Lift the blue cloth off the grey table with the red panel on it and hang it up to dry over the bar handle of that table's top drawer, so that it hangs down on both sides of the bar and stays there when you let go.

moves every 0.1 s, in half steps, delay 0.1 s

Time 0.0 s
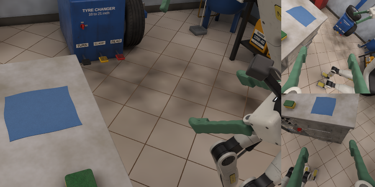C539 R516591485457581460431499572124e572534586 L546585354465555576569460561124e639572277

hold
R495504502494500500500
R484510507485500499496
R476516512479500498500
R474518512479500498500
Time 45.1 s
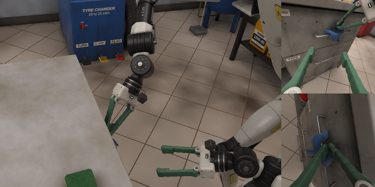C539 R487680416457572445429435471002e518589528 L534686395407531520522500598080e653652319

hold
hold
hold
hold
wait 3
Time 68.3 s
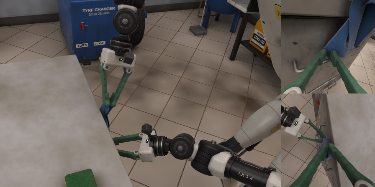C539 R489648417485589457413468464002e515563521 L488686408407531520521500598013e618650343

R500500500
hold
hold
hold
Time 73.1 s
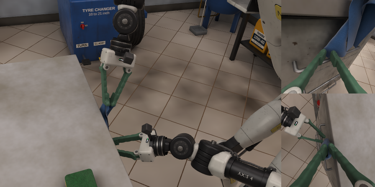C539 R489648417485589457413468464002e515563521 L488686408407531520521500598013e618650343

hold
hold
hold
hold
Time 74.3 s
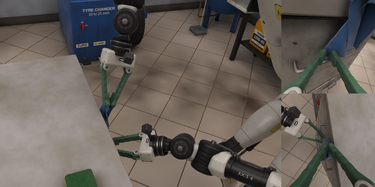C539 R489648417485589457413468464002e515563521 L488686408407531520521500598013e618650343

hold
hold
hold
hold
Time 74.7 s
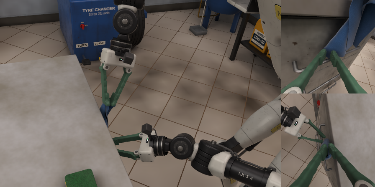C539 R489648417485589457413468464002e515563521 L488686408407531520521500598013e618650343

hold
hold
hold
hold
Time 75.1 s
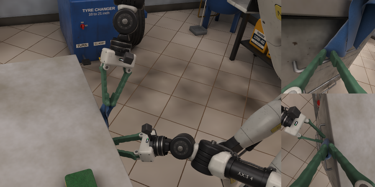C539 R489648417485589457413468464002e515563521 L488686408407531520521500598013e618650343

hold
hold
hold
hold
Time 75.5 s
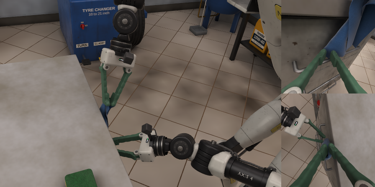C539 R489648417485589457413468464002e515563521 L488686408407531520521500598013e618650343

hold
hold
hold
hold
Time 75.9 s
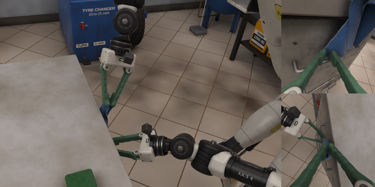C539 R489648417485589457413468464002e515563521 L488686408407531520521500598013e618650343

hold
hold
hold
hold
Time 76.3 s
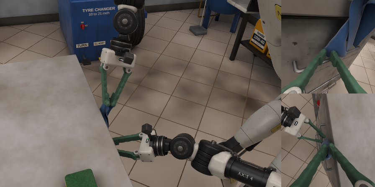C539 R489648417485589457413468464002e515563521 L488686408407531520521500598013e618650343

hold
hold
hold
hold
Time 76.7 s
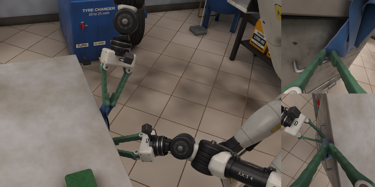C539 R489648417485589457413468464002e515563521 L488686408407531520521500598013e618650343

hold
hold
hold
hold
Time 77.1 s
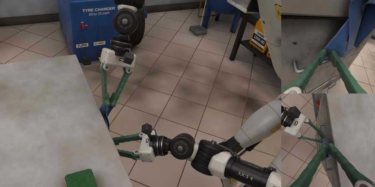C539 R489648417485589457413468464002e515563521 L488686408407531520521500598013e618650343

hold
hold
hold
hold
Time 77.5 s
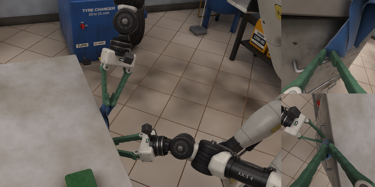C539 R489648417485589457413468464002e515563521 L488686408407531520521500598013e618650343

hold
hold
hold
hold
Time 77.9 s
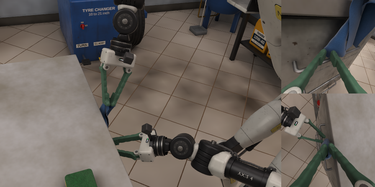C539 R489648417485589457413468464002e515563521 L488686408407531520521500598013e618650343

hold
hold
hold
hold
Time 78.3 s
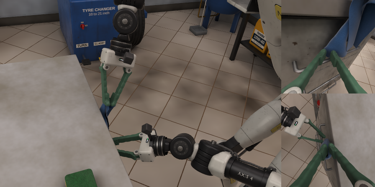C539 R489648417485589457413468464002e515563521 L488686408407531520521500598013e618650343

hold
hold
hold
hold
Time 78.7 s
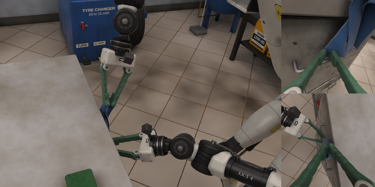C539 R489648417485589457413468464002e515563521 L488686408407531520521500598013e618650343

hold
hold
hold
L505498508501502503509
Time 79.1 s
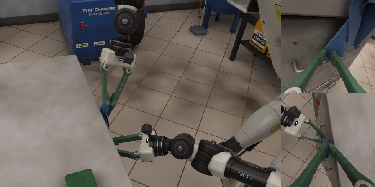C539 R489648417485589457413468464002e515563521 L488686408407531520521500598013e618650343

L508496518500502504519
L508498523500498504500
L502498522500492504500
L495500518500480504500
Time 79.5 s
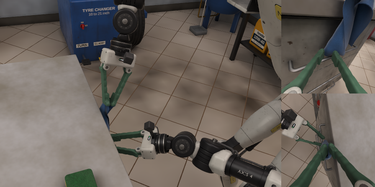C539 R489648417485589457413468464002e515563521 L489686412406528519520500598032e619652346

L488498510500468504500
L483500506500462504500
L484500502500464504500
L491500501500476504500e477494560
